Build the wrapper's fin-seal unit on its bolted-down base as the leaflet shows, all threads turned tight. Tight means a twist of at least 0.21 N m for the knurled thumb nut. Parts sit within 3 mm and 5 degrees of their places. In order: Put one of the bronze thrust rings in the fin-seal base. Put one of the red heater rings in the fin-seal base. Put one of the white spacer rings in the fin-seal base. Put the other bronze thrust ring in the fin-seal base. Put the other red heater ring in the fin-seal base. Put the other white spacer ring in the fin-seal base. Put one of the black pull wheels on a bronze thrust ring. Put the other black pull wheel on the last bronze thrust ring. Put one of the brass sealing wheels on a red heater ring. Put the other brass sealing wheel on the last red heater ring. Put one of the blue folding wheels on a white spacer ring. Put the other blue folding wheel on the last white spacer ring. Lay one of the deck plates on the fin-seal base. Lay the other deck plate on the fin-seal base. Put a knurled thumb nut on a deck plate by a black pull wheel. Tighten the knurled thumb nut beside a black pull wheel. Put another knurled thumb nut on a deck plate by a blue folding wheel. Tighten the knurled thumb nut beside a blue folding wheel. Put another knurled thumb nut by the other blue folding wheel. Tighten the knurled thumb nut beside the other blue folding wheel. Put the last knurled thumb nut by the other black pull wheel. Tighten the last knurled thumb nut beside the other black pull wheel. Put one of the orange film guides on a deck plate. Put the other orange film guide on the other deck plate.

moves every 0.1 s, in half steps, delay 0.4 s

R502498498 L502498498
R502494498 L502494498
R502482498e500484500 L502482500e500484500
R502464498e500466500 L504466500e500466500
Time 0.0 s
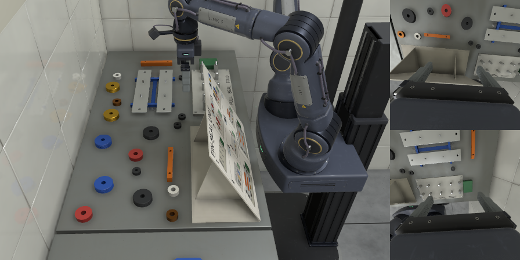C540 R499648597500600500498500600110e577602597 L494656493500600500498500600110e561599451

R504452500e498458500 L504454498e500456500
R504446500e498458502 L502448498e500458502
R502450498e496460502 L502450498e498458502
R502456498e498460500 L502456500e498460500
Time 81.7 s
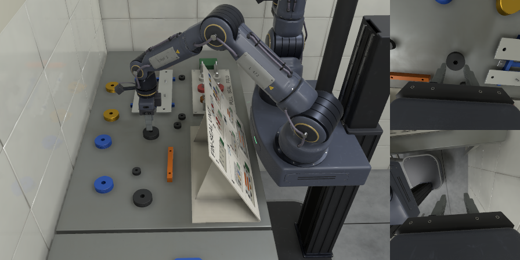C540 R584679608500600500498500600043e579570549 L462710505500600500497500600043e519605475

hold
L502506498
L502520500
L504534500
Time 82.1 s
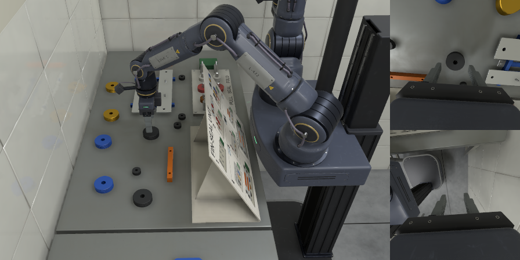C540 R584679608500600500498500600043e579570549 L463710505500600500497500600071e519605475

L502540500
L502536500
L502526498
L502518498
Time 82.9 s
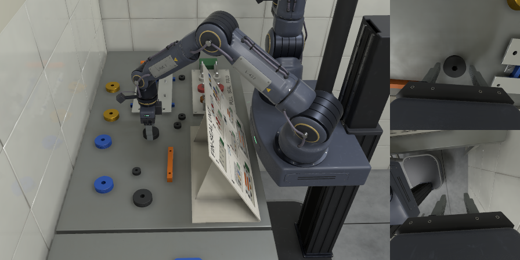C540 R584679608500600500498500600043e579570549 L463719505500600500497500600071e516610477

hold
hold
L502498496
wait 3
L502498500500500502460
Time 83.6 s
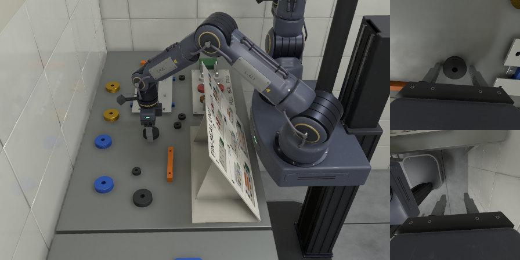C540 R584679608500600500498500600043e579570549 L463720505500600500497500600071e515611477

L502498500500500502460
L502498498500500500460
L502500498500500500460
L502500498502500500490
L502500498502500500490
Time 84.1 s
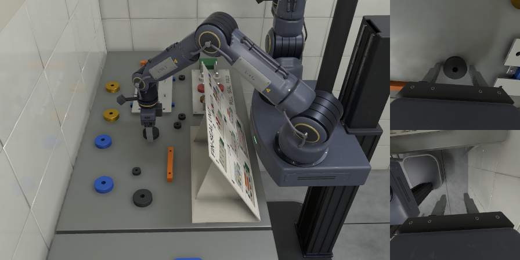C540 R584679608500600500498500600043e579570549 L463720505500600500497500600070e516611477

L502490498500500500490
L502468498
L506444504500498500500
L516428512500492500500
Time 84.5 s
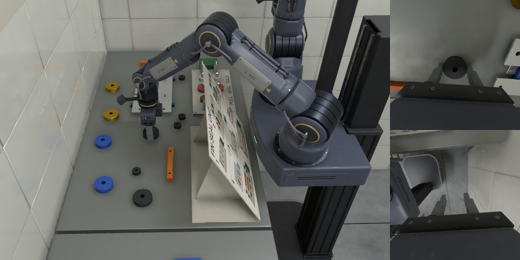C540 R584679608500600500498500600043e579570549 L463720505500600500497500600056e516611477

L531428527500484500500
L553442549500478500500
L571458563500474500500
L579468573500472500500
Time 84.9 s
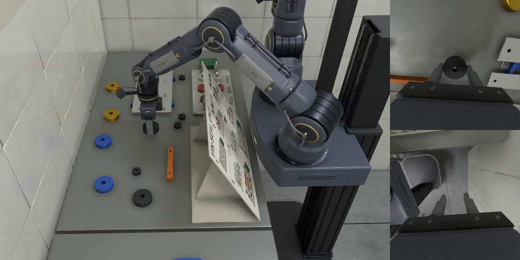C540 R584679608500600500498500600043e579570549 L463713506500600500496500600056e518607476

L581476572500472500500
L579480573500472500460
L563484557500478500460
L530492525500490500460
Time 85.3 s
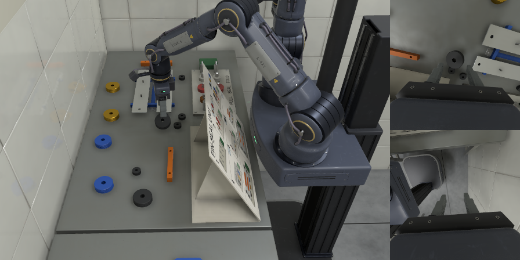C540 R584679608500600500498500600043e579570549 L473702515499600500482500598057e528598481

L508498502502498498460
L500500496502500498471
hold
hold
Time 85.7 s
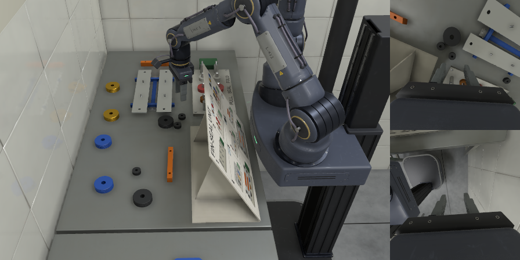C540 R585679608500600500498500600043e579570549 L489697531499600499462500593036e539595490

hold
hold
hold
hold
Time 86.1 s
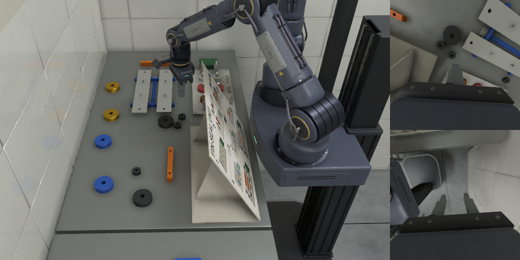C540 R584679608500600500498500600043e579570549 L489698531500600500462500592000e539595490

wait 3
L492508490500526500540
L480518482500552500540
L474522478500562500540
L476520482500562500540
L476520482502562500540
L478520480502562500540
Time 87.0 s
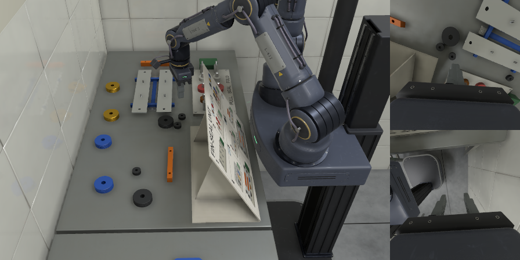C540 R585679608500600500498500600043e579570549 L489698530500600500469500595000e538595489

L478522478500562500540
L476522480500562502532
L476518482500558502500
L480516482500554500500
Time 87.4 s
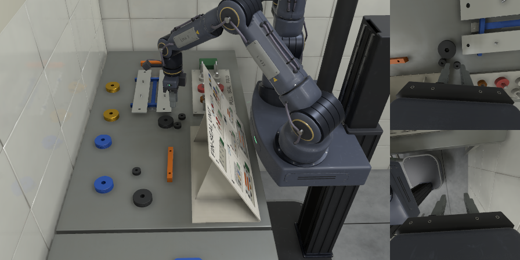C540 R584679608500600500498500600043e579570549 L482704526500600500521500598032e530598484

L490510488500532500500
L498504494500512500500
L502498498
hold
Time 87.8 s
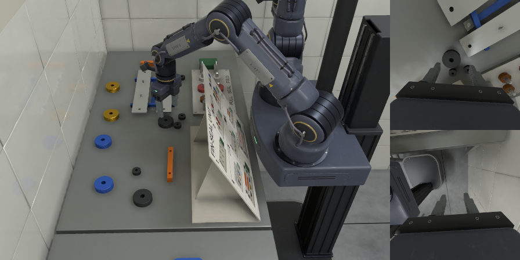C540 R584679608500600500498500600043e579570549 L477708523500600500558500582071e523602479

L502500498
L500516496
L498532496
L498538496
L500536496
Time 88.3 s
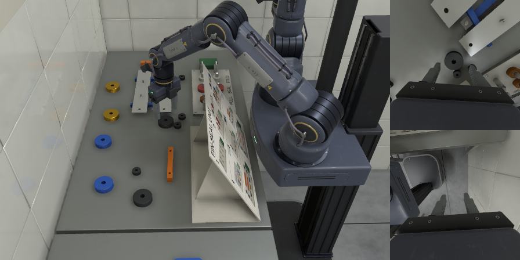C540 R584679608500600500498500600043e579570549 L476710521500600500569500572071e521604478

L502528498
L502522498
L502510498
hold
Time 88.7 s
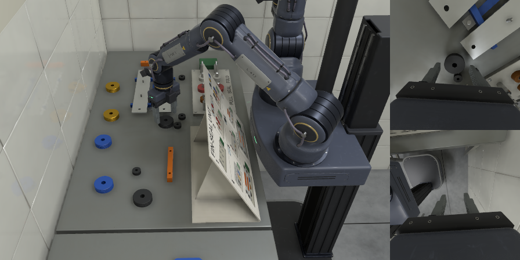C540 R584679608500600500498500600043e579570549 L475714521500600500569500572071e519607479

hold
L502500500502500502460
L502500500500500502460
L502498498500500500460
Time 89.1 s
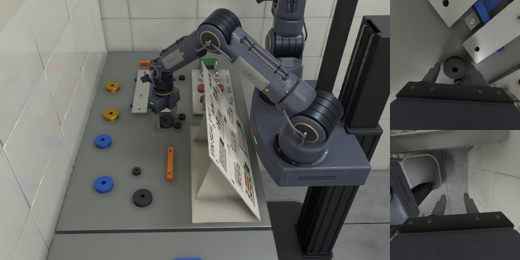C540 R584679608500600500498500600043e579570549 L475720521500600500569500572071e517610480

L502498498500500500460
L502498498500500500490
L502498498500500500490
L502494498500500500490
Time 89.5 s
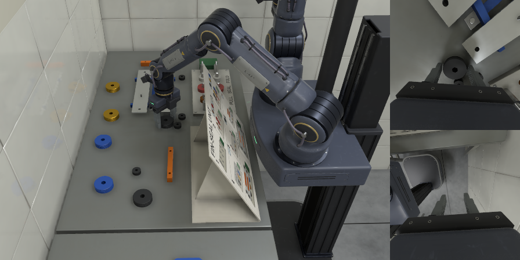C540 R584679608500600500498500600043e579570549 L475721521500600500569500572063e518610480

L502474498
L504450500502504500500
L512432508502520500500
L522426516500538500500
L541436531500556500500
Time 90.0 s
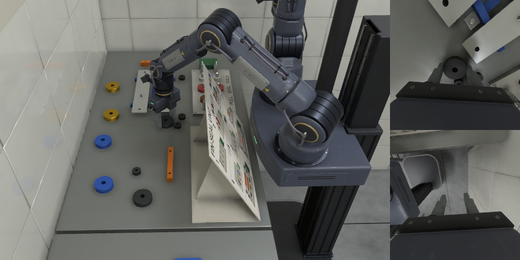C540 R584679608500600500498500600043e579570549 L475720521500600500569500572055e518610480

L557450545500570500500
L567464555500574500500
L571470557500576500500
L573476559500576500500
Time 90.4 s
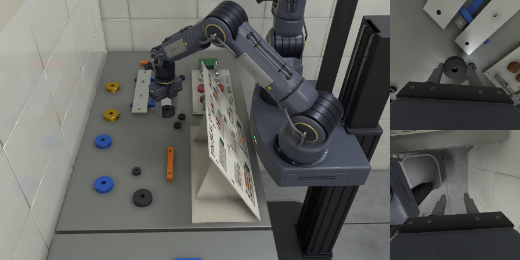C540 R584679608500600500498500600043e579570549 L476710522500600501576500565055e521603476

L573480557500576500500
L573486559500576500500
L569496555500572500500
L559516547502566500500
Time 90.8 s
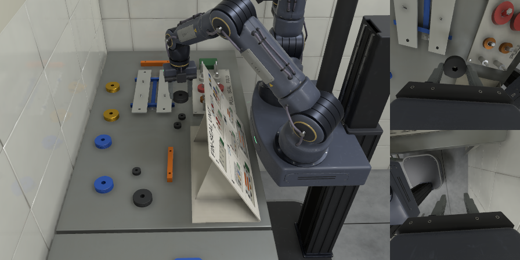C540 R584679608500600500498500600043e579570549 L488700533500600501598500519055e526599478

L543536531502554500500
L522544516500530500500
L508540504500510500500
L502522498
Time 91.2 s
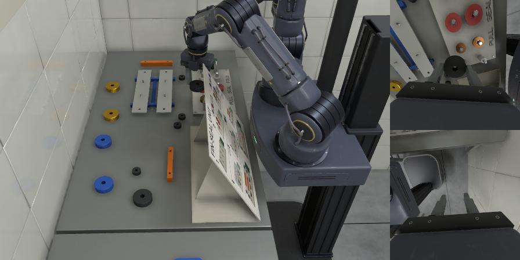C540 R584679608500600500498500600043e579570549 L505696547500600500590500456055e528599483

L500508496
hold
hold
hold
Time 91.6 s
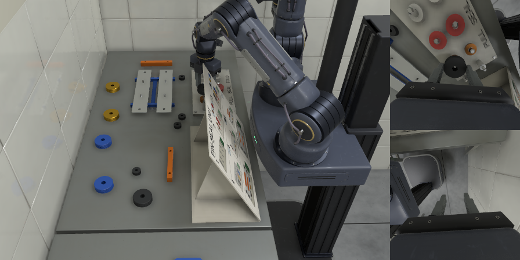C540 R584679608500600500498500600043e579570549 L511704552500600500576500435055e527604488

L502496498500502500500
L500498498500506500500
L500502498
L502508498
L502510498
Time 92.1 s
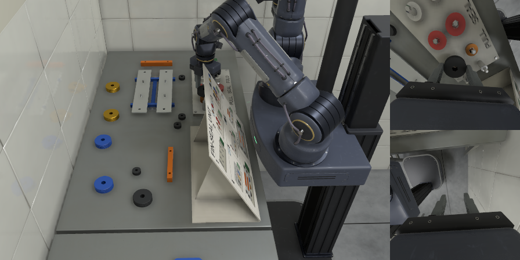C540 R584679608500600500498500600043e579570549 L511706552500600500576500435055e526605488

L502510498
L502510498
L502508498
L502508498
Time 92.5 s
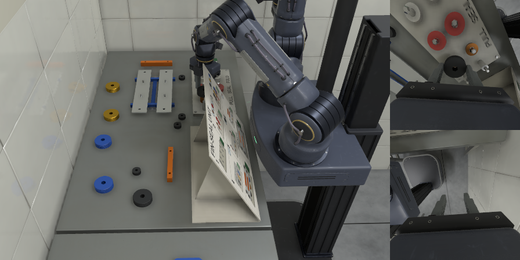C540 R584679608500600500498500600043e579570549 L511707552501600500574500433055e526605488

L502510498
L502510498
L502508498
hold
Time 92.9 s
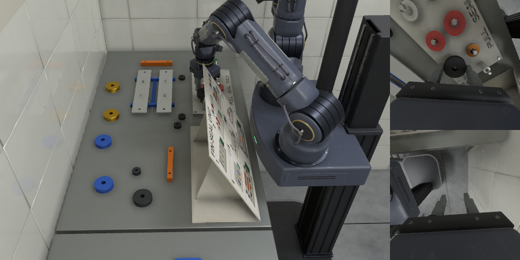C540 R584679608500600500498500600043e579570549 L511710552501600500574500433055e526607489

hold
L502500498500500500510
L502500498500500500509
hold
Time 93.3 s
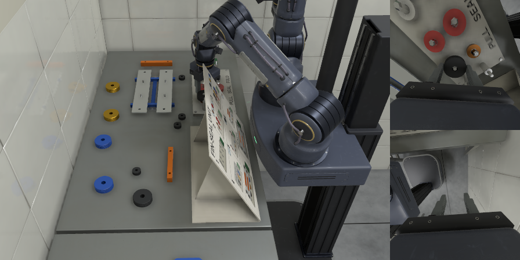C540 R584679608500600500498500600043e579570549 L511712552501600500574500433055e525608489

hold
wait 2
L502490500
L502468500
L498446498
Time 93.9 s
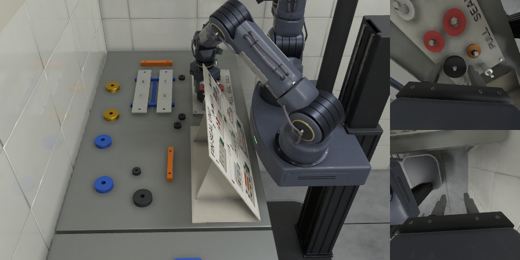C540 R584679608500600500498500600043e579570549 L511712552500600500574500433065e525608490

L494428494500496500500
L478428486500488500500
L448442475500480500500
L421462463500474500500
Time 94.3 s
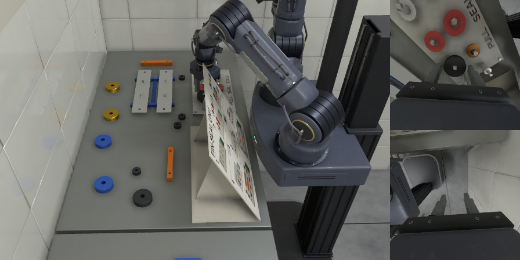C540 R584679608500600500498500600043e579570549 L511710552500600500574500433064e526607489

L411480454500472500500
L415490444500472500500
L425498429500472500500
L438504417500474502500
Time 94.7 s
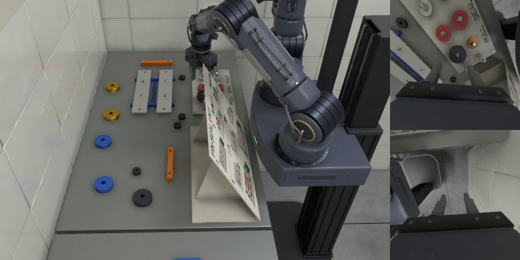C540 R585679608500600500498500600043e579570549 L505695549500600500579500439064e527601483

L450508407500472502500
L464510403500472500500
L472514399500474500500
L478516398500474500500
